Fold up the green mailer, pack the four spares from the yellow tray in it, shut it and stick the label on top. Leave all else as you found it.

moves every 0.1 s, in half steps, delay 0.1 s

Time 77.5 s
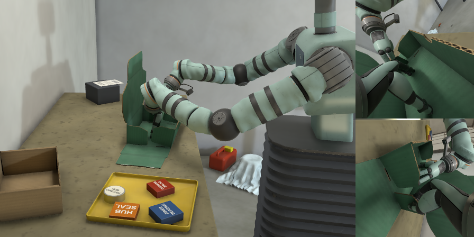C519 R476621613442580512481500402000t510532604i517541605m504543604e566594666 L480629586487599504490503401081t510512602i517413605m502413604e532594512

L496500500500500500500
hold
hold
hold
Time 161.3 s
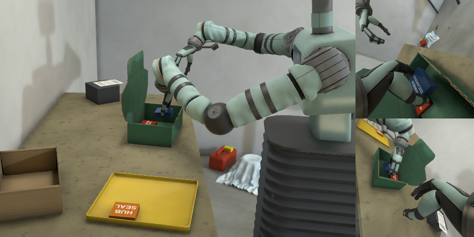C519 R502589648485598490419482444036t513515605i518564605m504564605e592564696 L488615596483599502484500401056t514496604i518428606m504428605e530591515

L504548500
L502532498
L502516498e500500498
L502508498e494492494
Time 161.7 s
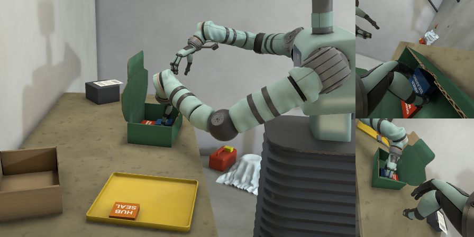C519 R502589648485598490419482444036t513515605i518564605m504564605e592564696 L488625597483599503484500401056t514496604i518428606m504428605e533596516

hold
L502496496
hold
hold
hold
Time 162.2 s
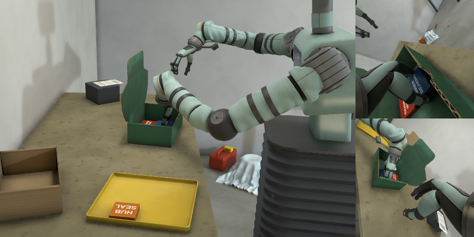C519 R502589648485598490419482444036t513515605i518564605m504564605e592564696 L488626596483599503484500401056t514496604i518428606m504428605e532595515

Lt499488500
hold
L502496496
hold
hold
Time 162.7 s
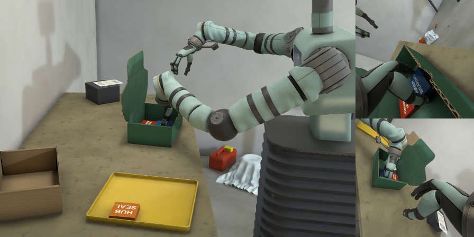C519 R502589648485598490419482444036t513515605i518564605m504564605e592564696 L488627596483599503484500401056t513496604i518428606m504428605e532595515

hold
Lt500494501i500504500m500502500
Lt500499500i500500501m500501500
Lt500501500i500499500m500499500
Lt500501500i500498500m500498500
Lt500502500i500498500m500497500
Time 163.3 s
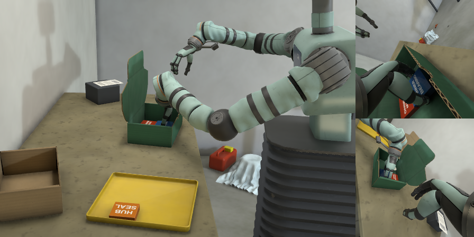C519 R502589648485598490419482444036t513515605i518564605m504564605e592564696 L488627596483599503484500401058t513498604i518427606m504427606e532595515

Lt500502500i500497500m500497500
Lt500507500i500492500m500491500
Lt500511499i500487499m500486500
hold
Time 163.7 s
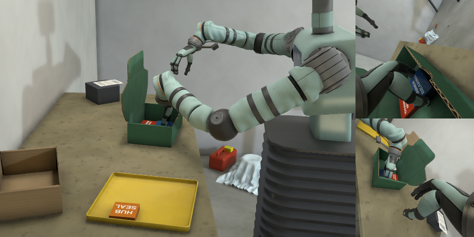C519 R502589648485598490419482444036t513515605i518564605m504564605e592564696 L488626596483599503484500401066t513502605i518423606m504423606e532595515

Lt500504499
hold
Li500499500
hold
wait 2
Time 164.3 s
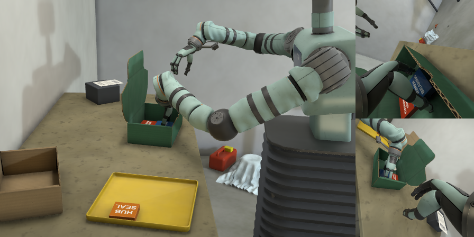C519 R502589648485598490419482444036t513515605i518564605m504564605e592564696 L488626596483599503484500401081t513510603i518412605m504411606e532595515

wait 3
L502496500
hold
L502494500
L502490498
L502482498
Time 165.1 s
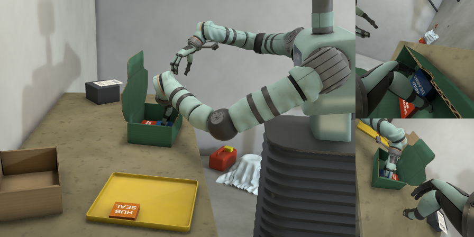C519 R502589648485598490419482444036t513515605i518564605m504564605e592564696 L488626596483599503484500401081t513510603i518412605m504411606e532595515

L500468498
L500452496
L502434494
L502422484500498500500
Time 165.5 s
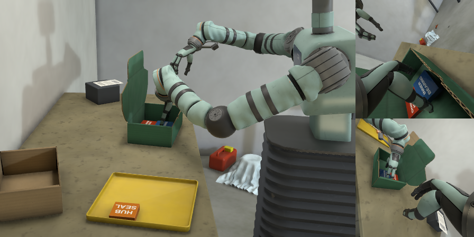C519 R502589648485598490419482444036t513515605i518564605m504564605e592564696 L488618596483598503484500401081t513510603i518412605m504411606e529590514

L499422468500494500500
L499430450502488500500
L498442432502480500500
L496454416500474500500
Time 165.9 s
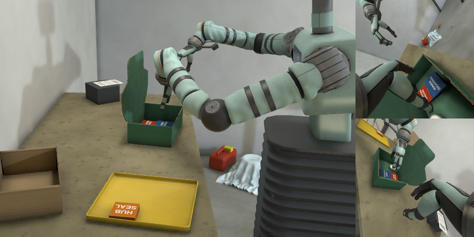C519 R502589648485598490419482444036t513515605i518564605m504564605e592564696 L487604590482598502489500401081t513510603i518412605m504411606e527586508

L495462406500470500500
L497466400500466502500e512496420
L495468398500466502500e516494422
L495470398500466500500e518488421
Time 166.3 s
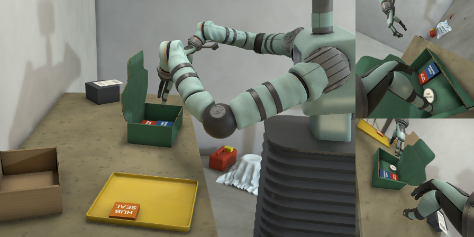C519 R502589647485598490419482444036t513515605i518564605m504564605e592564696 L486595570481598499512501401081t513510603i518412605m504411606e528584491

L495470398500466500500e522482423
L493474398500466500500e528484427
L491484398500466500500
L489496400500468500500
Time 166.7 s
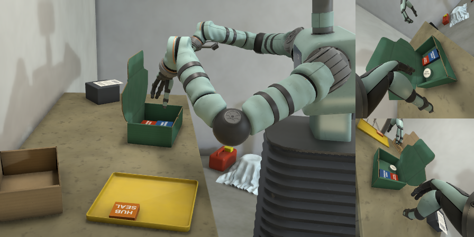C519 R502589647485598490419482444036t513515605i518564605m504564605e592564696 L485589545481598494540502408081t513510603i518412605m504411606e535580469

L485508400498468500500
L481518401498466500500e543506449
L481524403498466500500e543510457
L481526403498468500500e543508461
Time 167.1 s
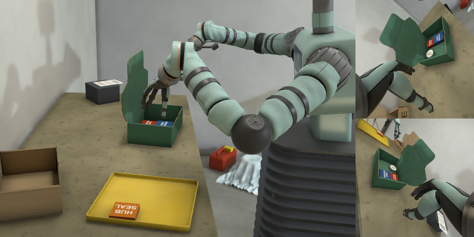C519 R502589647485598490419482444036t513515605i518564605m504564605e592564696 L482591526483598490559502419081t513510603i518412605m504411606e542580459

L481524401498468500500e541506465
L483524400498468500500
L483524400498466500500
L483522402498466500500
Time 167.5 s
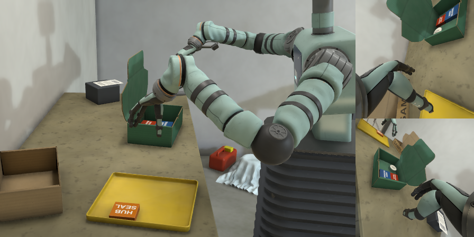C519 R502589647485598490419482444036t513515605i518564605m504564605e592564696 L477597504487598486577501436081t513510603i518412605m504411606e552581451

L483520400496466500500e528502483
L485518400496466500500e526504487
L485516400496466500500
L487518400496468502500
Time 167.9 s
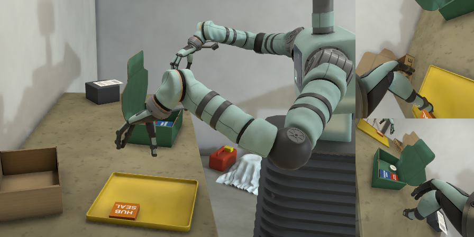C519 R502589647485598490419482444036t513515605i518564605m504564605e592564696 L473602482491598481591500458081t513510603i518412605m504411606e559581446

L487518404496468502500
L488524416496472500500
L490532436496478500500
L495536460496484502500
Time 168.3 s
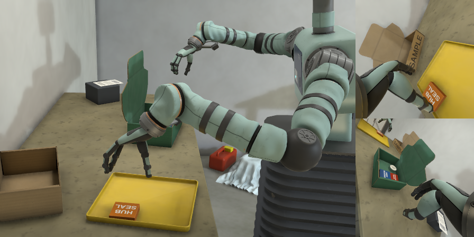C519 R502589647485598490419482444036t513515605i518564605m504564605e592564696 L470607461496597478598500480081t513510603i518412605m504411606e563581444

L497540480498492502500
L500536494
L502524500
L502512502
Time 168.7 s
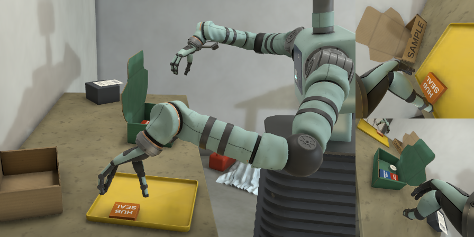C519 R502589647485598490419482444036t513515605i518564605m504564605e592564696 L469616454497597476599500488081t513510603i518412605m504411606e564584445

hold
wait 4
L502496502
hold
hold
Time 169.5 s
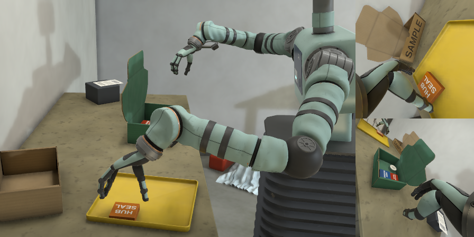C519 R502589647485598490419482444036t513515605i518564605m504564605e592564696 L469618455497597476599500488081t513510603i518412605m504411606e565585445

hold
L504514500500496500500t500491501i500505501m500504500
L504532498i500505501
L504540498500498500500i500503500m500504500
L504538498t500495500i500499499m500504500
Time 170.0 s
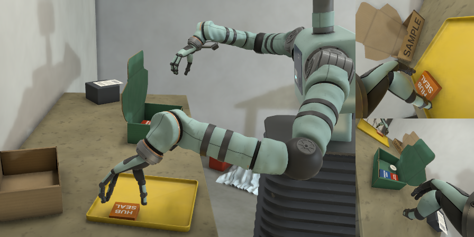C519 R502589647485598490419482444036t513515605i518564605m504564605e592564696 L470622455497597476599500489075t513503604i518418606m504414606e565587446

L502520500t500495500m500504500
Lt500495500i500496499m500504500
Lt500494500i500492498m500504500
L502496500t500495500m500504500
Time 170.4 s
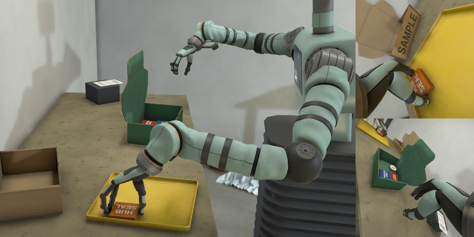C519 R502589647485598490419482444036t513515605i518564605m504564605e592564696 L470628455497597476599500490065t513497604i518420607m504418606e566589447

Lt500495500m500504500
Lt500496500m500505500
Lt500501500m500500499
Lt500496500i500503501m500501500
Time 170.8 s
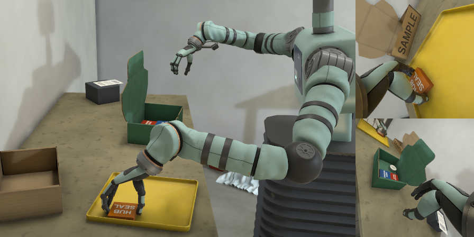C519 R502589647485598490419482444036t513515605i518564605m504564605e592564696 L470627455497597476599500490062t513493604i518413605m504422606e566589447

Lt500490500i500506502m500502500
Lt500487499i500508502m500504500
Lt500490499
Lt500490499i500505501m500508500
Lm500509500
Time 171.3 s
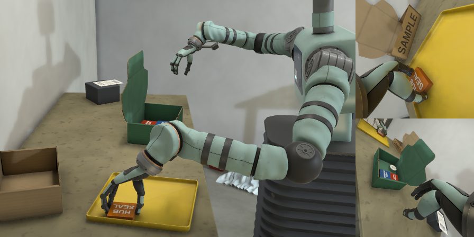C519 R502589647485598490419482444036t513515605i518564605m504564605e592564696 L470627455497597476599500490056t513489605i518419607m504421605e566589447

Lt500490499
hold
L502488500
L502476500e496500500
L502460500
L502444504
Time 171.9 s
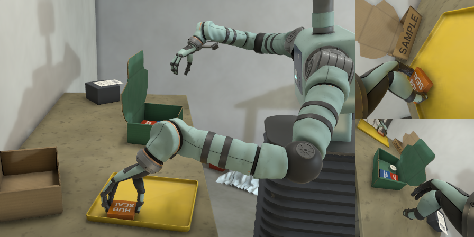C519 R502589647485598490419482444036t513515605i518564605m504564605e592564696 L470624454497597476599500490056t513489605i518419607m503422606e565589446

L504436514500504500500
L507440528500510500500
L509452546500520500500
L512466562500526498500
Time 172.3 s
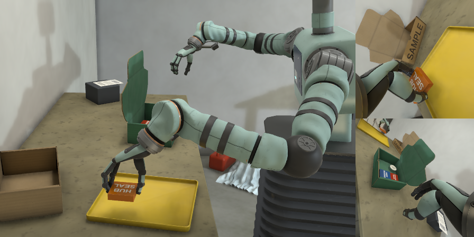C519 R502589647485598490419482444036t513515605i518564605m504564605e592564696 L470613458496597476599500486056t513489605i518419607m503422606e564584444

L512478574502530498500
L512486582502532498500
L512488582502534498500
L514488582502534498500
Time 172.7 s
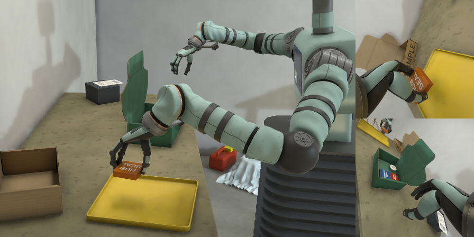C519 R502589647485598490419482444036t513515605i518564605m504564605e592564696 L472608474492597478594499465056t513489605i518419607m503422606e562583445

L514488584502534500500e477512521
L512486584502534500500t499490498e473514525
L512486584502534498500e469508527
L512486584502534498500
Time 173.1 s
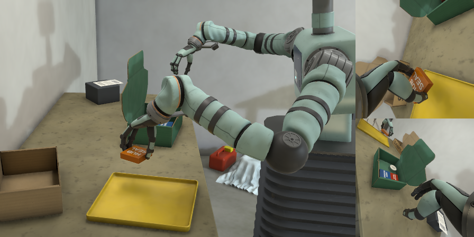C519 R502589647485598490419482444036t513515605i518564605m504564605e592564696 L474606492488597481581499442056t513489604i518420607m503422606e557584449

L510484582502534498500
L510484582502534498500
L512484584504534500500
L512484584504534500500
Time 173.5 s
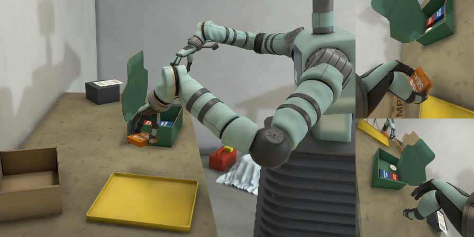C519 R502589647485598490419482444036t513515605i518564605m504564605e592564696 L477603513485598486561498421056t513490604i518420607m503422606e548585457

L512486582502534498500e461508547
L512490582502534498500
L510492582502534498500
L512492582502532500500
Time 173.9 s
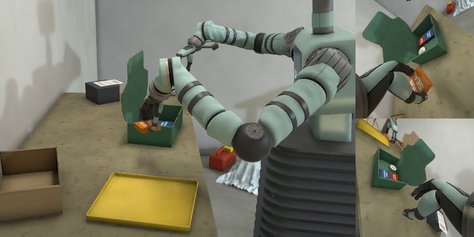C519 R502589647485598490419482444036t513515605i518564605m504564605e592564696 L479601532483598491538499407056t513490604i518420607m503422606e539585467

L512494582502532500500
L512496584502534498500
L512496584502534498500e470506569
L514498582502534500500
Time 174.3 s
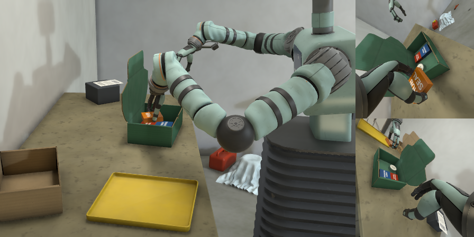C519 R502589647485598490419482444036t513515605i518564605m504564605e592564696 L481601551482598497513499401056t513490604i518420607m503422606e532586480

L514502580502532500500
L512508574502528500500
L512522562502522500500
L513540548502516500500
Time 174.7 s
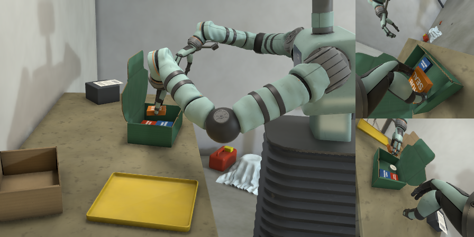C519 R502589648485598490419482444036t513515605i518564605m504564605e592564696 L483602567483598501492499400056t513490604i518420607m503422606e528586491

L513558532502510500500
L511570518
L508566508
L506556504t499489499i500502500
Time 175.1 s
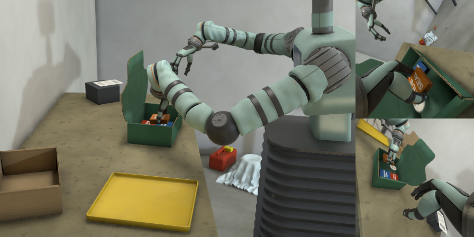C519 R502589648485598490419482444036t513515605i518564605m504564605e592564696 L485615575483599503483500401056t513490604i518420607m503422606e531592497

L504544500
L502532498
L502518498e508512510
L502508498e506508508
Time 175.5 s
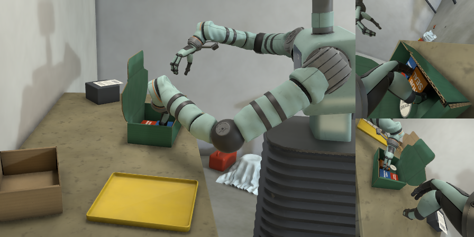C519 R502589648485598490419482444036t513515605i518564605m504564605e592564696 L486626576483599503484501401056t512489604i518420606m503422606e534598499

Lt500489499m501506499e500504506
L502500498498500500500
hold
hold
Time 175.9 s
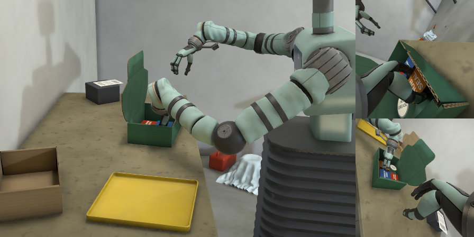C519 R502589647485598490419482444036t513515605i518564605m504564605e592564696 L486627576483598504484501401056t512489604i517420606m503422605e535598499

L502496498500500500500
hold
Lt500490500m501509500
hold
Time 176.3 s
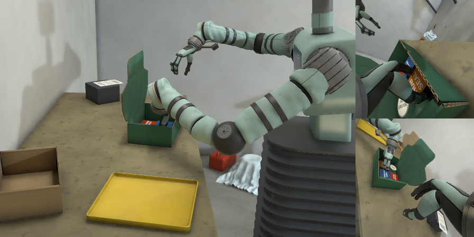C519 R502589648485598490419482444036t513515605i518564605m504564605e592564696 L486627576483598504484501401056t512489604i518420606m504421605e535598499

Lt500491499i500501500m500507500
R498490490500502500500 L502498498t500496499m500503500
R491480480500506500500 Lt500500499i500499500m500499500
R479464467500512500500 Lt500501500i500498500m500498500
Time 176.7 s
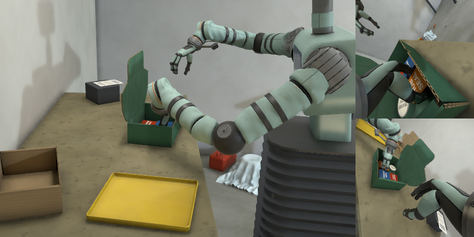C519 R502588646485598490419482445036t513515605i518564605m504564605e591564696 L486627576483598504484501401057t512490604i518420606m504422605e535598499

R469450453502518500500 L502494498t500501500i500498500m500498500
R462438441502522498500 L500484498t500502500i500498500m500497500
R458428433500524500500 L500472496t500504500i500497499m500495500
R456426429500526500500 L502452496t500515500i500496499m500491500
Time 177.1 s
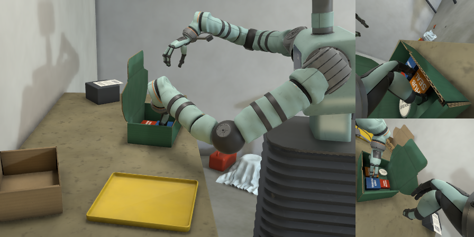C519 R494577636486599493411484457036t513515605i518564605m504564605e580560692 L485625576483599503484501401062t512492604i518417606m503419605e534598499

R458426429500526500500 L502434496t500518499i500496499
R458426429500526500500 L500426490502498498500i500495499
R456428429500526500500 L500422484504498496500i500497499
R456436427500526500500 L497432476506494494500i500498499
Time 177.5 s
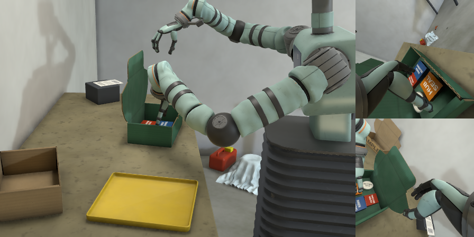C519 R484562621485599496404485475036t513515605i518564605m504564605e562550681 L485611574484599504485502401081t512510603i518413605m503411605e530592497

R456450423500526500500 L495448468510488490500
R456468415500526502500 L493466460516484484500t501500500
R455486409500526502500 L491480454517480479500
R455500407500526500500 L491488450519478479500
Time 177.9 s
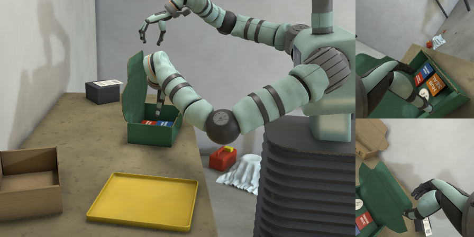C519 R473553603485599500401485495036t513515605i518564605m504564605e547540663 L484601567493599512495512401081t513511603i518411604m503410605e529587491

R455508407500526500500 L491488450519480479500e519516469
R462518419500522500500 L493488452519480479500
R472530437498518502500 L493488452517478479500
R483544460498512502500 L493488454517478479500
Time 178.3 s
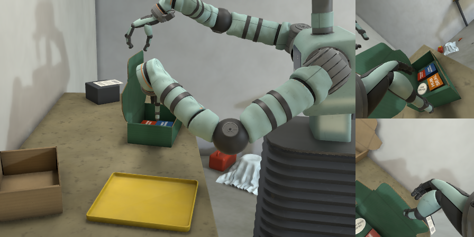C519 R464555584487599503402486513036t513515605i518564605m504564605e539536639 L482599557505596526514525404081t513511603i518411604m503410605e533590483

R491554480 L491488456519478479500
R498558494 L489488456519478479500
R502554502 L487486458517480479500
R504540502500500500500 L481484463517480479500
